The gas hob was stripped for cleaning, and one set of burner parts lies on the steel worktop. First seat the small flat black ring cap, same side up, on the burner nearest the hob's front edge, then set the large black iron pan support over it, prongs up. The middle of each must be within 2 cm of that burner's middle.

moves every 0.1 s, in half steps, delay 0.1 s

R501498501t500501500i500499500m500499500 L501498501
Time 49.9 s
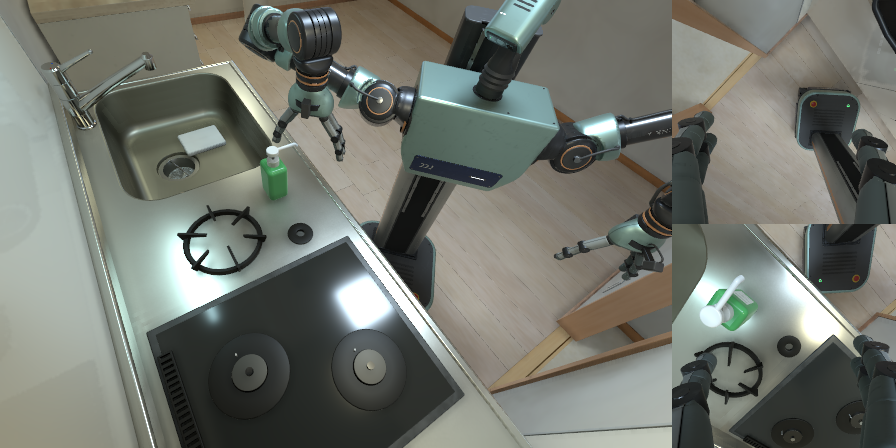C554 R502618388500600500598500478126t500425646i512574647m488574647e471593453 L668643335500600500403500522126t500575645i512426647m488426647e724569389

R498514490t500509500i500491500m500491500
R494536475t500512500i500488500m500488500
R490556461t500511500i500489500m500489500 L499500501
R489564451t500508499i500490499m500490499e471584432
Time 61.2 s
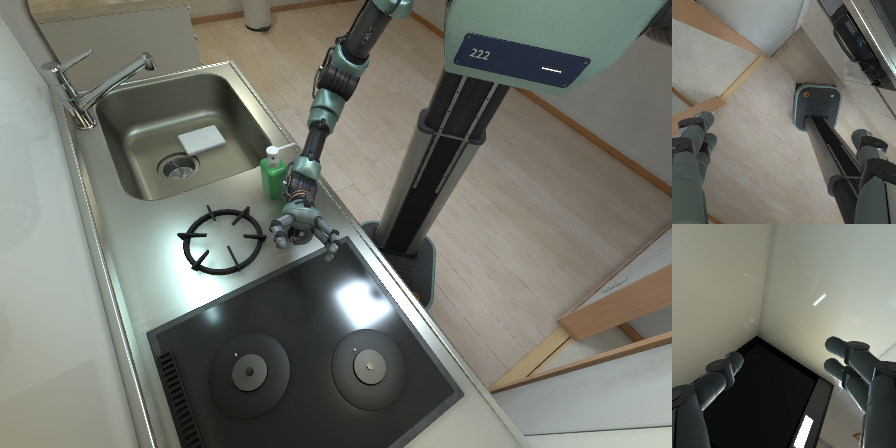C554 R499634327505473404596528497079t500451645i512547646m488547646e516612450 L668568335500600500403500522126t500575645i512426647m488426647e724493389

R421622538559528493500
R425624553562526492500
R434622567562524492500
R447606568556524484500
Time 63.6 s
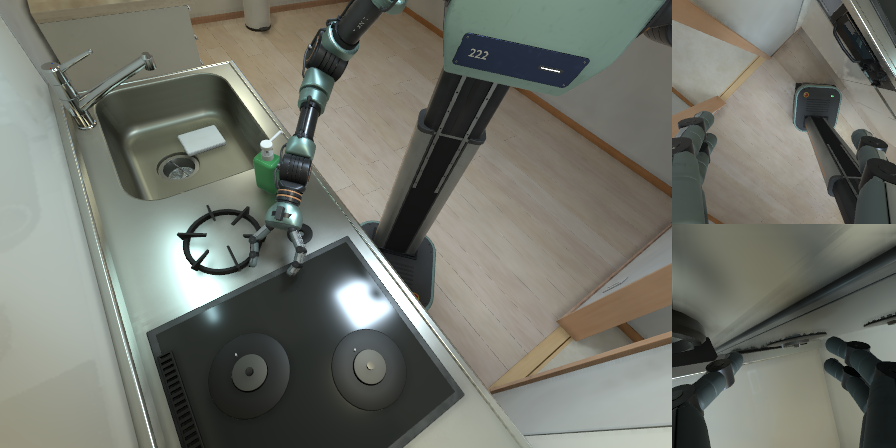C554 R486665336484544412596486476079t500451646i512547646m488547646e510606458 L667568335500600500403500522126t500575645i512426647m488426647e724493389

R520480497496498499500
R520480497496498499500
R520480497497498497500
R521478495497498497500
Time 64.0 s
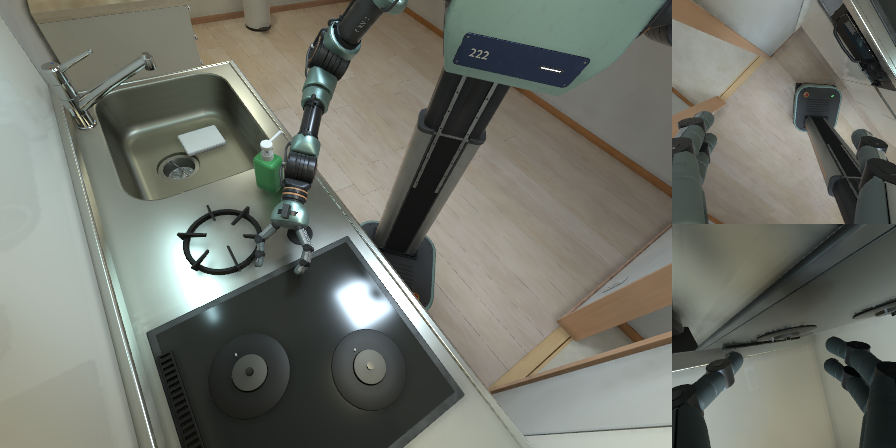C554 R490661334486542410596483478079t500451646i512547646m488547646e511606459 L668568335500600500403500522126t500575645i512426647m488426647e724493389

R524478495496498496500
R525476496496496496500
R525476496
R516482498499498499500
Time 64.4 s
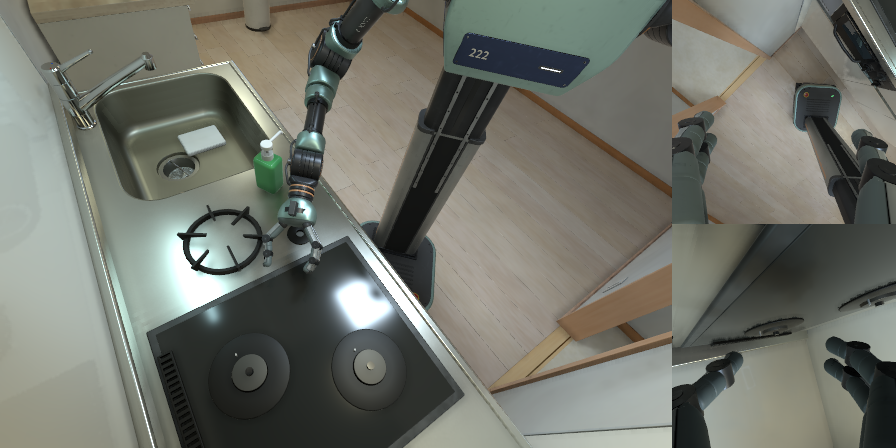C554 R496656333489540409596481480079t500451646i512547646m488547646e513606461 L668568335500600500403500522126t500575645i512426647m488426647e724493389

R506492500
hold
hold
hold
hold
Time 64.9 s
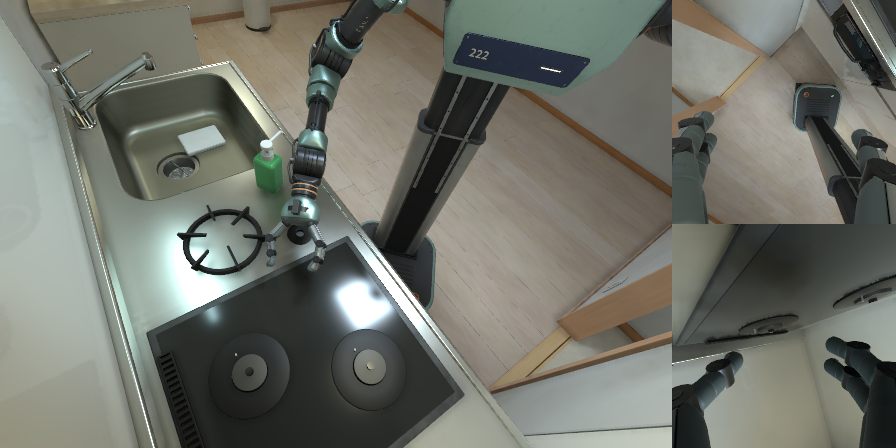C554 R496655333490540409596480480079t500451646i512547646m488547646e513606461 L668568335500600500403500522126t500575645i512426647m488426647e724493389

hold
R499500501
hold
R499500501
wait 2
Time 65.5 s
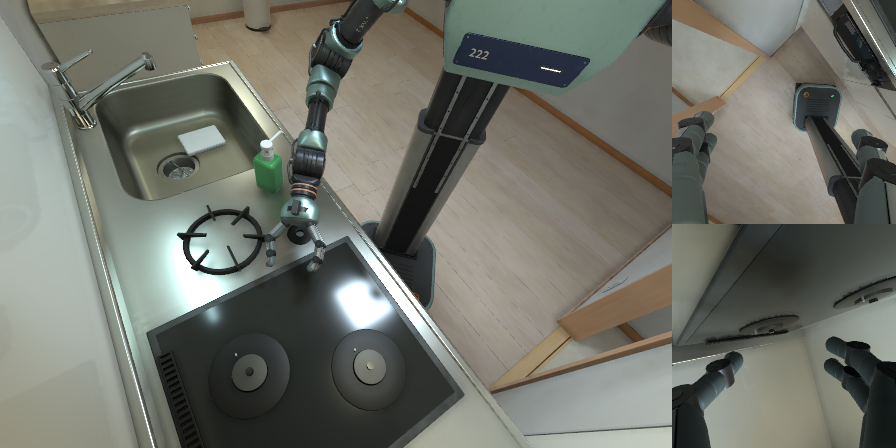C554 R496655333490540409596480480079t500451646i512547646m488547646e513606461 L668568335500600500403500522126t500575645i512426647m488426647e724493389

R492480485507498496500t500494500i500506500m500507500
R488464469515496492500t500492500i500508500m500509500
R485460467522494491500 L499498501
R481466477528492491500i500504500m500504500
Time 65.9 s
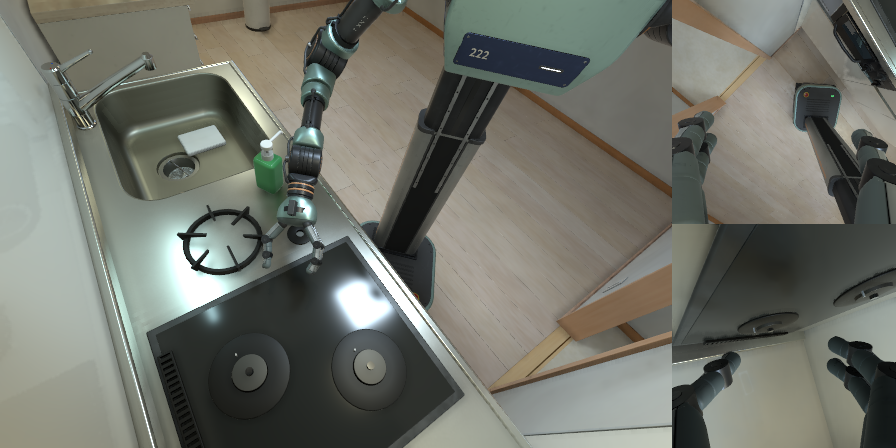C554 R495651329493547412596478481090t500446646i512553646m488553647e505604456 L668568336500600500403500522126t500575645i512426647m488426647e724493389

R474476492532492492500
R466492510535496495500
R455502524535498497500
R447508533534500499500
